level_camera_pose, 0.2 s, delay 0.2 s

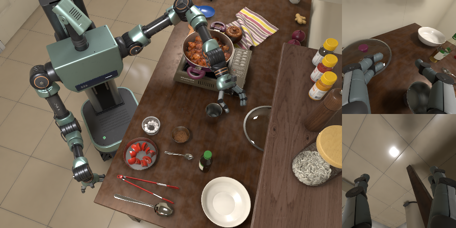R -458 1454 375, 0 100 0, 90 0 44, 126, tips 0 -75 146, 12 74 147, -12 74 147. L 258 1020 614, 36 49 -79, -88 -9 -46, 69, tips 0 44 146, 12 -42 146, -12 -42 146. Camera 1938, -2 87 49, 100 3 0
R386863344500600500590500544126t500500500i500500500m500500500 L565755403536549421412491454069t500500500i500500500m500500500

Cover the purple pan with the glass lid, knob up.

R386864344500600500590500544126 L585760402551558437420506440068t500499500i500501500m500501500
